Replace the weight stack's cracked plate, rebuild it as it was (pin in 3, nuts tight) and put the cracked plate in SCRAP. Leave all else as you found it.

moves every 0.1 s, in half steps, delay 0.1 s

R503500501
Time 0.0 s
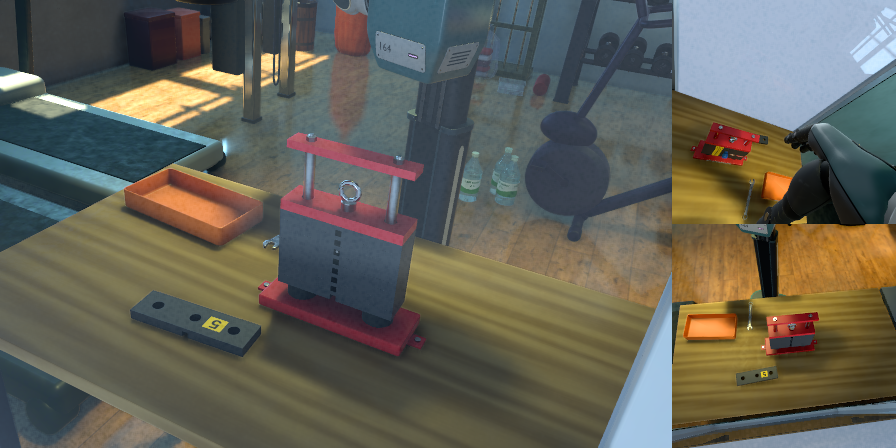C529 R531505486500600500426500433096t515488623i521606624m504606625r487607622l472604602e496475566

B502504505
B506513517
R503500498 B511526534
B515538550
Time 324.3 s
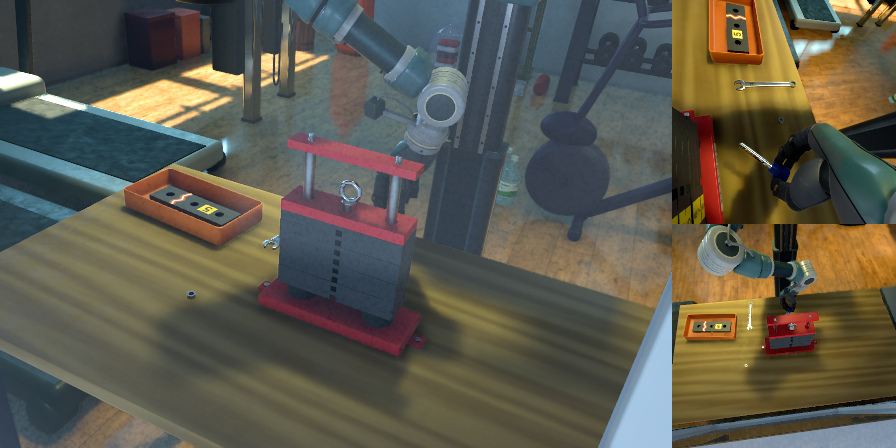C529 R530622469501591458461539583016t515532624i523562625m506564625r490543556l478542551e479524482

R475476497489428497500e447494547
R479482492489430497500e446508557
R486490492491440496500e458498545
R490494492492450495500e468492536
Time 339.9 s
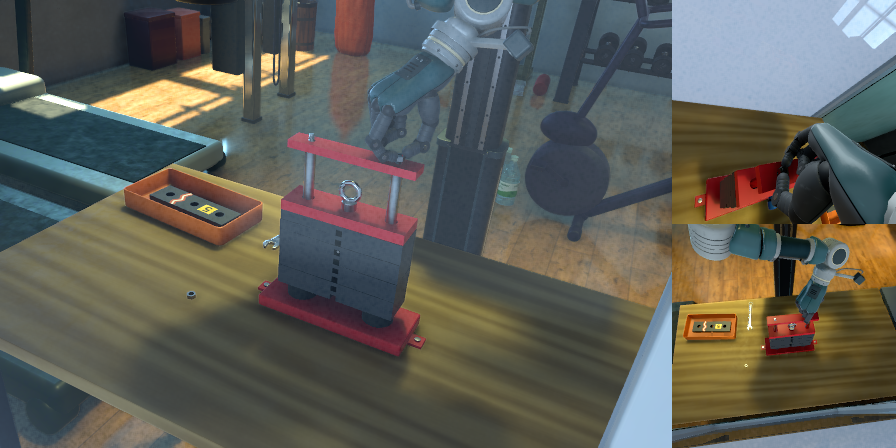C529 R526581433500600500406500466002t517534606i519558608m506545563r490543556l478542551e480507478

R506502501501616502500
R507502500500616500500
R507502500500616500500e532494483
R506502499500616500500
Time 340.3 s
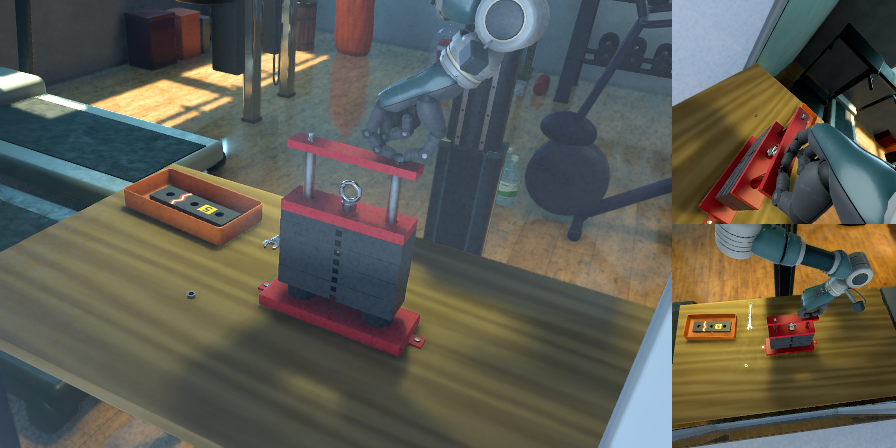C529 R526581433500600500412500548002t517535605i519558608m506545563r490543556l478542551e491507471

R506502499500616500500
R504502500499616498500
R504502500500616500500t502505498
R504502500500616500500
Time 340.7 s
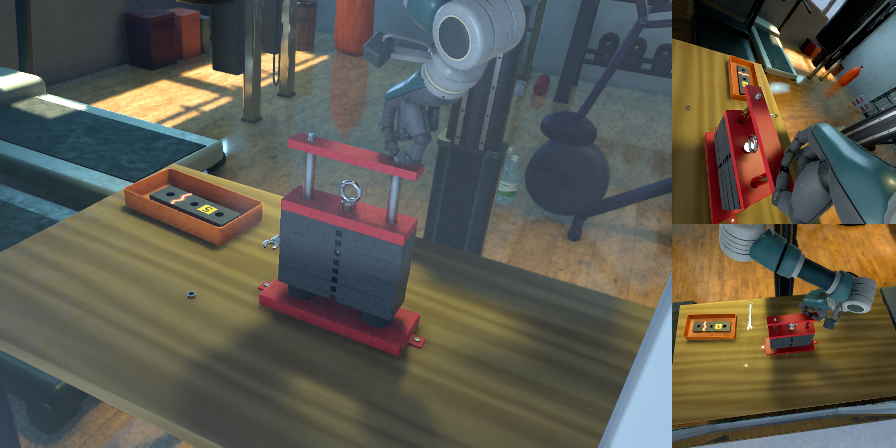C529 R527581433500600500488500599002t518535605i519558608m506545563r490543556l478542551e489510472

R503502498500616500500e443514538
R502502499500618500500
R502502499500618500500
R502502499499616498500e421516571
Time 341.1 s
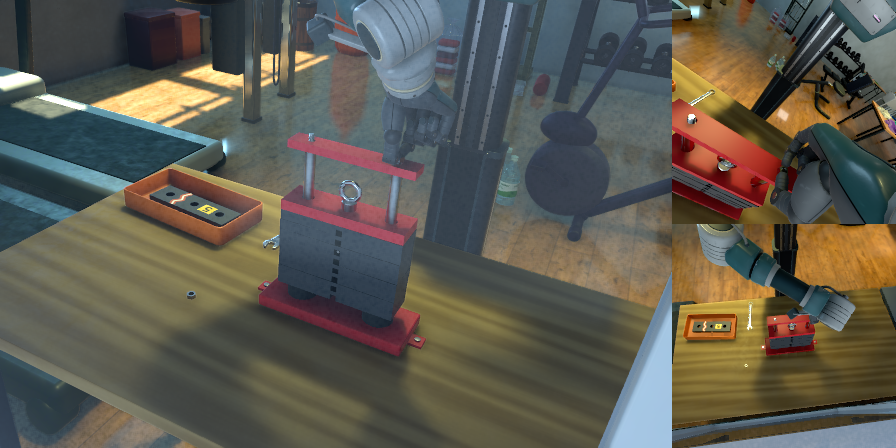C529 R527582432499600500558501582002t519534605i519558608m506545563r490543556l478542551e480512479

R501502502499616498500
R501502502499616498500
R501502502500610500500
R502502503500602500500
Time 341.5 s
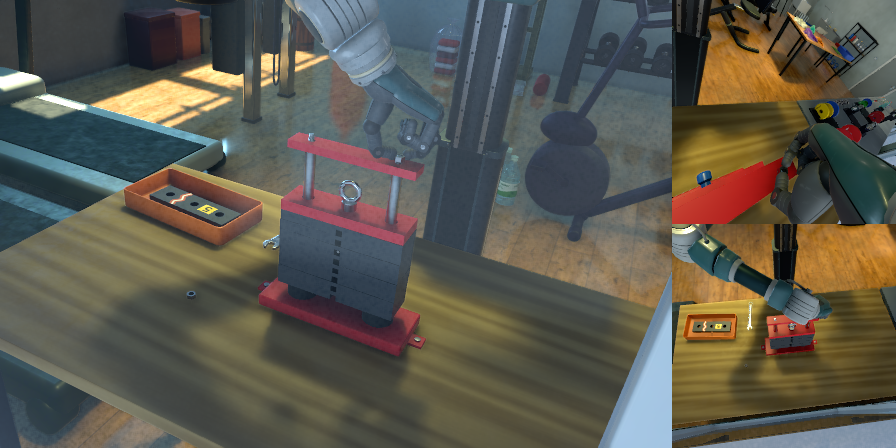C529 R526582432499600500599501511002t519534605i519558608m506545563r490543556l478542551e464512494

R504500502499572498500
R505500504500534496500
hold
hold
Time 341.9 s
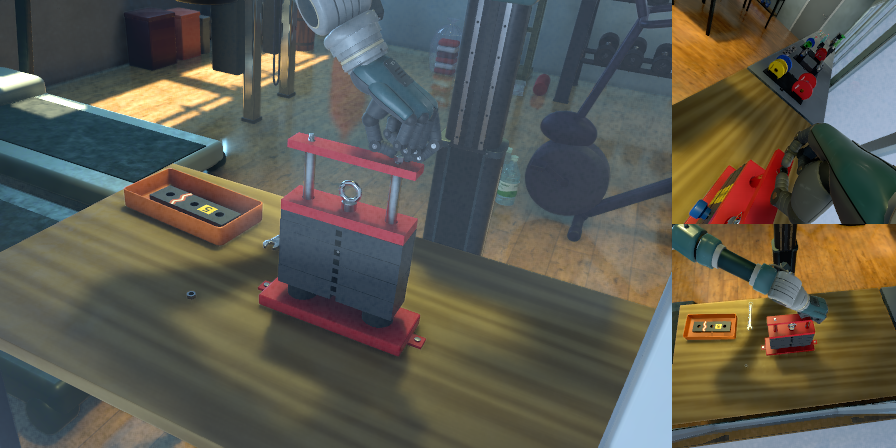C529 R526582432500600500592500461002t519534606i519558608m506545563r490543556l478542551e458507502

R503502505499496503500t500504499i500494497
R502500503499490503500t500501500i500498499
R502500503500474500500t500499500i500501500
R502502503500456500500t500498500
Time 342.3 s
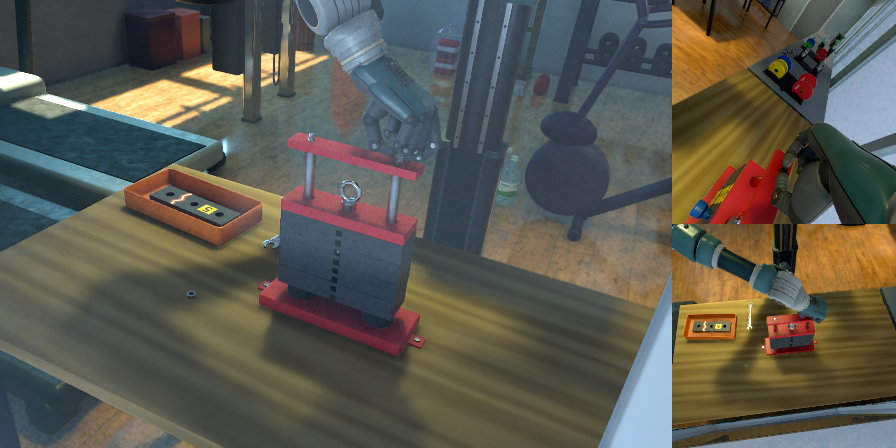C529 R526582432499600500593501463002t518534606i518558608m506545563r490543556l478542551e458507502

R501502502501426502500t500497501i500502500
R503500501501398502500t500497500i500502500
R504500500500384500500t500495501i500506500m500499502r500499502l500499501
R506500501500382500500t499497500i499506499m500499506r500498504l501498504
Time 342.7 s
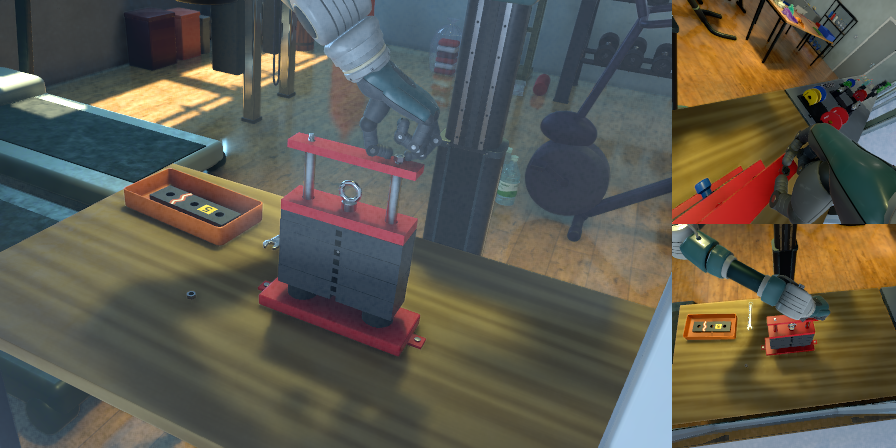C529 R526582432499600500599501514007t518531606i519561608m506545563r490543556l478542551e464512494

R506498501500382500500i499504499m500498507r500496505l501497504
R505498504500382500500i499501500m500499507r500499506l501499505
R504498502499382503500m500500506r500500504
R501498502499382503500r500501503l500500503e571478451
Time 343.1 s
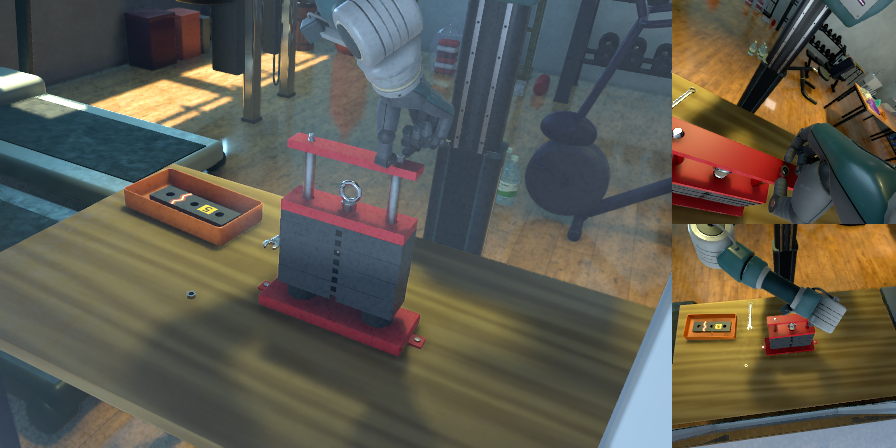C529 R527582433501600500554500584011t517528606i518566607m506543570r490540561l478539555e480514479

R501498502499382503500r500500502
R501498502499382503500r500500502l500500502
R502500503499382503500
R501500502499382503500r500499501l501500501
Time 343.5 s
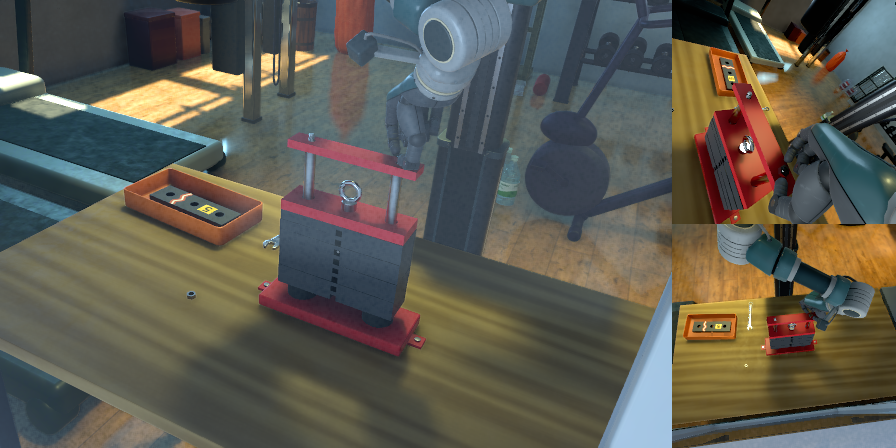C529 R527582433501600500471500596012t517528606i517566608m506544574r490541565l478539559e491509471

R499500503501382502500
R501498502500382500500
R501498502500382500500e483452511
R499500503500384500500
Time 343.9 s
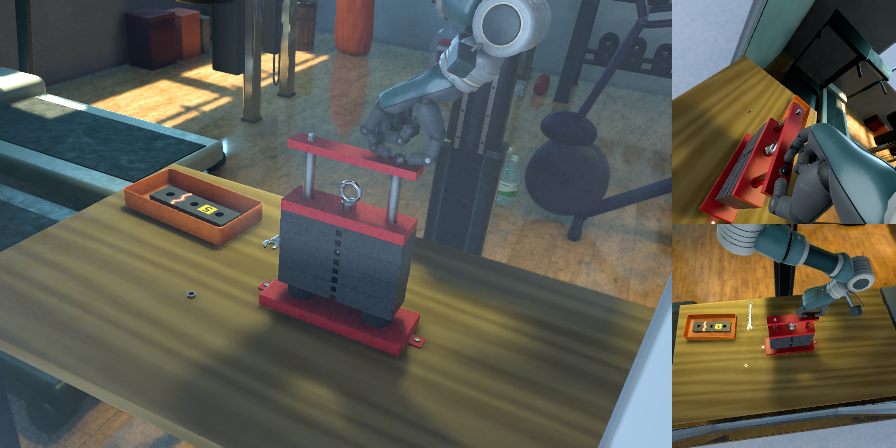C529 R526582433500600500408500539012t517528606i517566608m506544574r490540566l479539560e492502471

R499500503500384500500
R500500500500384500500e440480540
R502498499500382500500
R500500500500382500500
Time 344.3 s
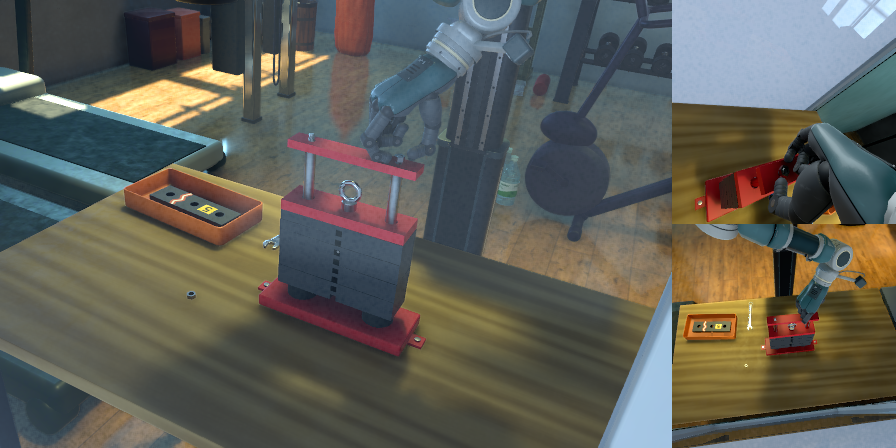C529 R526582433500600500411500455012t517528606i517566608m506544574r490540566l479539560e483493476

R503498501500384500500
R503498501500384500500
R503498498499384498500e449468565
R502498499499392498500
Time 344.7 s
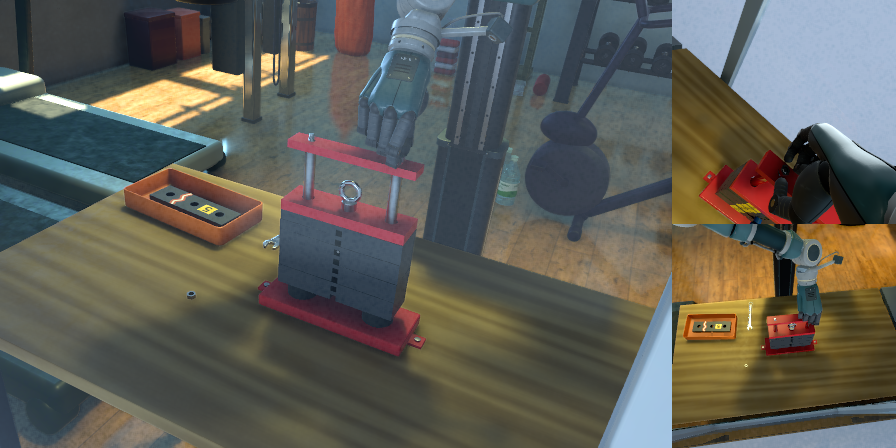C529 R526582433499600501477501403012t517528606i517566608m506544574r490540566l479539560e470488489

R501498497499432498500
R502498496499474498500
hold
hold
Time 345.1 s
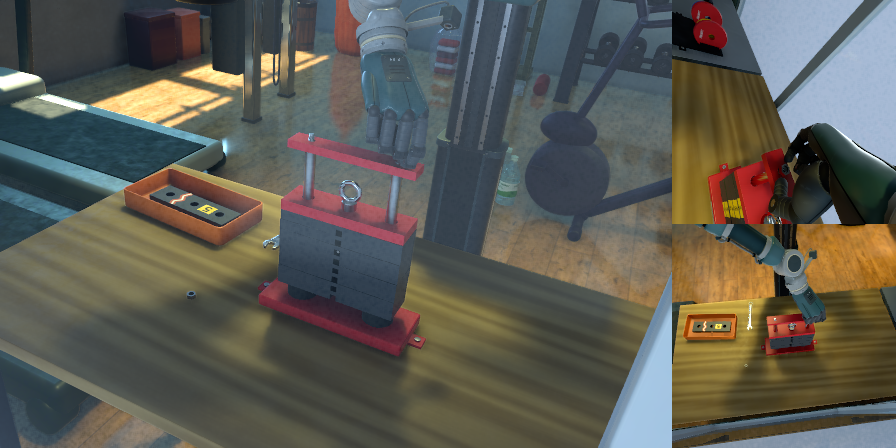C529 R526582433499600500529501404012t517528606i517566608m506544574r490540566l479539560e466482495

R502498499500504500500t500503500i500497500
R502500499500506500500t500505500i500495500
R503500501500508500500i500495500e489520505
R503500501500508500500i501495500e487526506
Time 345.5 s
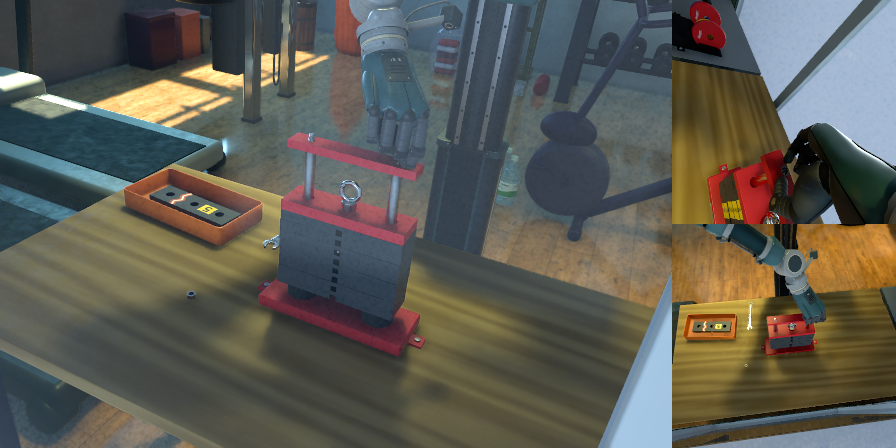C529 R526582432499600500527500404008t517530606i518564608m506544574r490540566l479539560e466482495

R501500502500508500500i501495500e488524507
R503500501500510500500t500501500i501495500e488522507
R504500502500512500500t500499500i500499500e492522503
R504500502500514500500t500501499i500497498
